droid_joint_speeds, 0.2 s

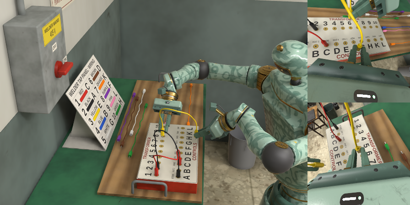R joints 103 38 -77 93 114 -64 6, 639 -65 140, 32 65 -68, 90 -44 0, 14. L joints 118 32 -95 131 69 -74 96, 509 -10 140, 61 -49 -62, -63 -78 0, 14. Torso joints 182. Base. Camera 946 1237 993, -18 -86 -48, -98 20 1

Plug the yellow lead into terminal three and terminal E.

[0.00, -0.06, -0.01, -0.05, -0.03, 0.01, 0.01, 1.00, -0.02, 0.01, 0.00, -0.04, -0.02, 0.04, -0.06, 1.00, 0.000, 0.000, -0.002, 0.00]
